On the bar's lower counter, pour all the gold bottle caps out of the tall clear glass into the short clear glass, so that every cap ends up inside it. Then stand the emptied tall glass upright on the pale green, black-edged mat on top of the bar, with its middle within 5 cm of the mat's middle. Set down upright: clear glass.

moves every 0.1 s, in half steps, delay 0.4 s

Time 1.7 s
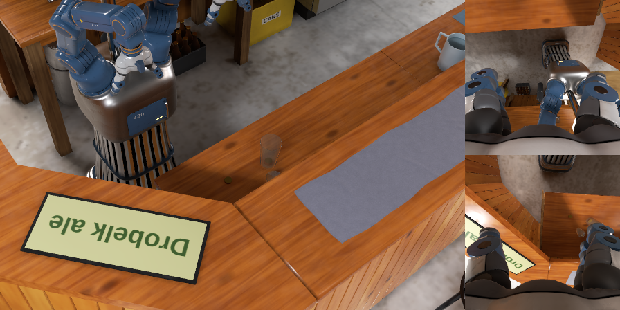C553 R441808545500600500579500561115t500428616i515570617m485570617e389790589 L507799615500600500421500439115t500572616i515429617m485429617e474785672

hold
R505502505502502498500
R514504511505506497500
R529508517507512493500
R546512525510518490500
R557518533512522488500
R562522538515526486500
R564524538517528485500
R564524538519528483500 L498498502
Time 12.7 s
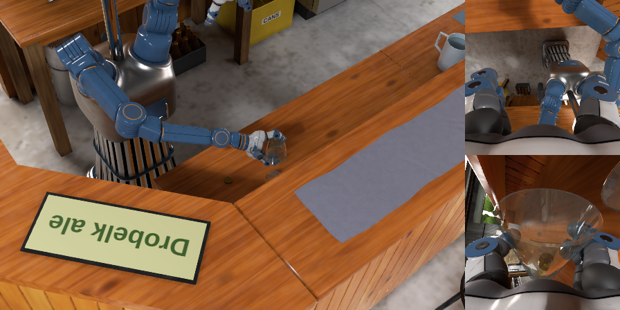C553 R556910566596528504475591467060t500459615i515542617m485541617e428877566 L507799615500600500421500439115t500572616i515429617m485429617e474785672

R499504494510498500500
R500506488516498499500
R500504486521500498500
R500502488523500498500
R498498487523500498500
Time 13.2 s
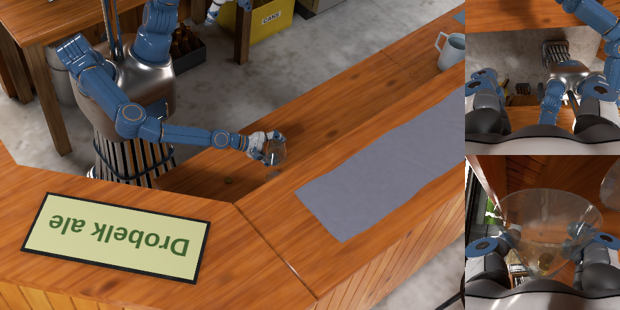C553 R556910565596526504476592470060t500459615i515542617m485541617e428878566 L507799615500600500421500439115t500572616i515429617m485429617e474785672

R497494491521500498500
R499494494516500499500
R499492494514500499500
R499492496514500499500
R498492498514500499500
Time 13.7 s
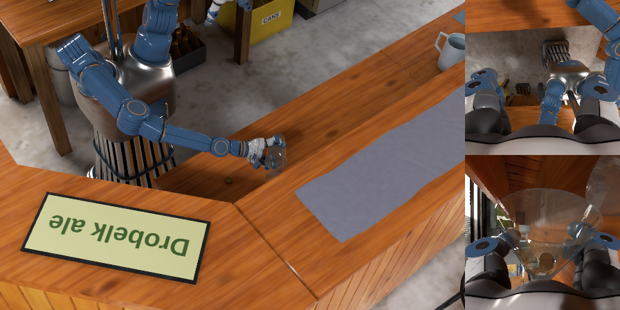C553 R556912562597523510478597488060t500459615i516542617m485541617e431874567 L507799615500600500421500439115t500572616i515429617m485429617e474785672

R498492498513500498500
R499492496513500498500
R499492496514500499500
R499492496514500499500
R499492496513500498500
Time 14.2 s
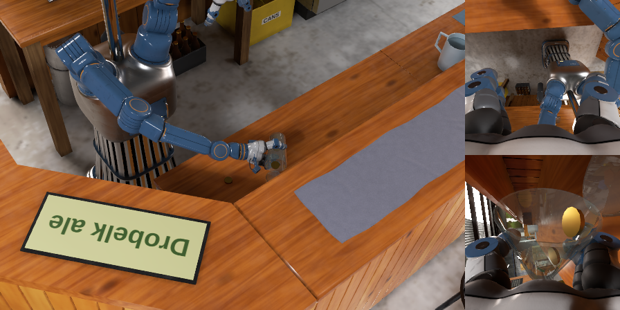C553 R556910560597520513479598502060t500459615i516542617m485541617e432873568 L507799615500600500421500439115t500572616i515429617m485429617e474785672

R499492496512500500500
R499494494514500500500
R499492494514500499500
R499494496514500499500
R499492496513500498500
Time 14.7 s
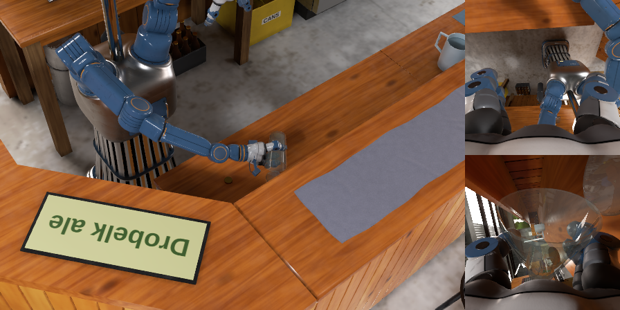C553 R556909559597517515481597514060t500459615i516542617m485541617e432872568 L507799615500600500421500439115t500572616i515429617m485429617e474785672

R499492496513500498500
R499494496514500499500
R497494493514500499500
R497494495513500498500
R499494494513500498500
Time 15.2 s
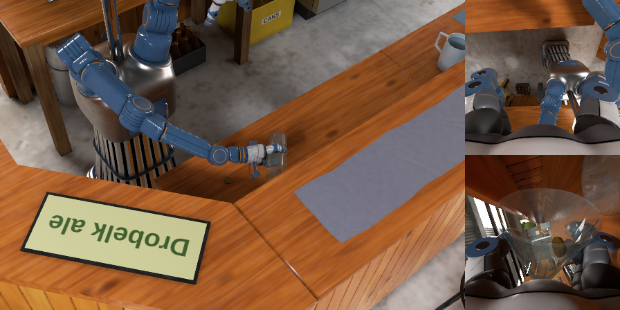C553 R556907557597514518481594527060t500459615i516541617m485541617e433872569 L507799615500600500421500439115t500572616i515429617m485429617e474785672

R499494494513500498500
R499496496510500500500
hold
hold
R500484502
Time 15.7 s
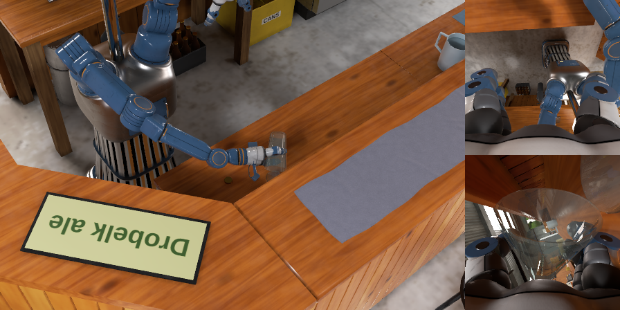C553 R555906555598510519483590539060t500459615i516541617m485541617e434873570 L507799615500600500421500439115t500572616i515429617m485429617e474785672

R497470504498500500500
R494450501489500502500
R488436498481498507500
R479420490472498507500
R470412485468498508500
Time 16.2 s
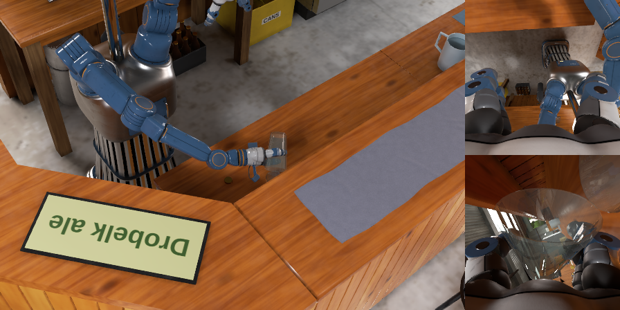C553 R555906555598509520483589543060t500459615i516541617m485541617e434873570 L507799615500600500421500439115t500572616i515429617m485429617e474785672

R460412475466498510500
R453416467466498510500
R448420460464500510500
R445424456464500510500
R440428451466500510500
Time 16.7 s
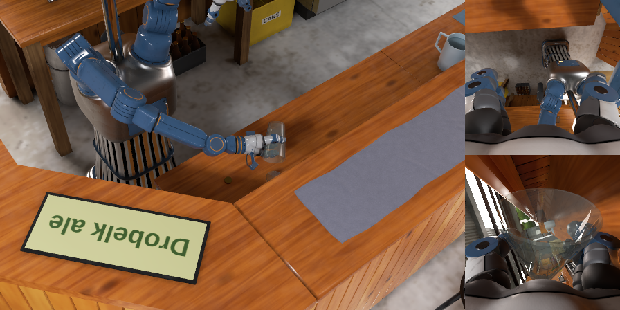C553 R551887553597518518478594524060t500459615i516541617m485541617e427854564 L507799615500600500421500439115t500572616i515429617m485429617e474785672

R436432448466500510500
R435436446466500510500
R433440441466502508500
R431444441466502508500i499484496
R430448439468502510500
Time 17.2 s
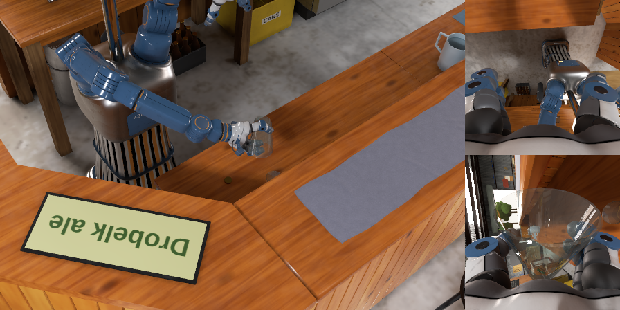C553 R538868543595531511470595495060t500459615i516541617m485541617e416828564 L507799615500600500421500439115t500572616i515429617m485429617e474785672

R428452438468502510500
R428454438468504508500
R426458436468504507500
R424460436468502507500
R424462436468504507500
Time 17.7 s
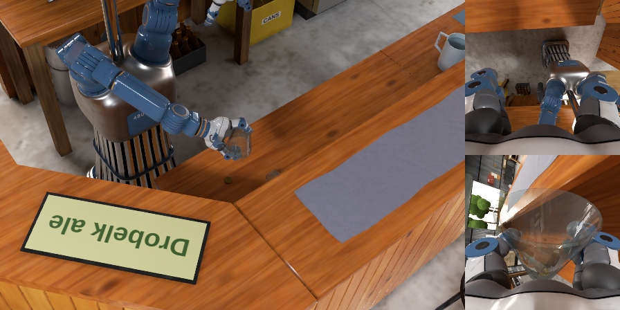C553 R518850525591541496461584463060t500459615i516541617m485541617e404813568 L507799615500600500421500439115t500572616i515429617m485429617e474785672

R425464434468504507500
R423470433470504507500
R423472431470504507500
R423474431470504507500
R423480433470506507500
